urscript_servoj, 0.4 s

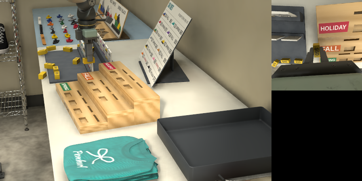R joints -17 45 14 77 -11 59 26, 599 268 112, 0 0 -100, 12 -99 0, 19. Torso joints 497. Base. Camera 394 -1431 612, 21 91 -35, 97 -23 -2
servoj([-0.2967, 0.7891, 0.2444, 1.3457, -0.1958, 1.0307, 0.4484])
rq_move(211)
set_torso([0.497])
set_base([0.000, 0.000, 0.0000])

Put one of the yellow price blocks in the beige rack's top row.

servoj([-0.2010, 0.7947, 0.3089, 1.3199, -0.2464, 1.0665, 0.1192])
rq_move(226)
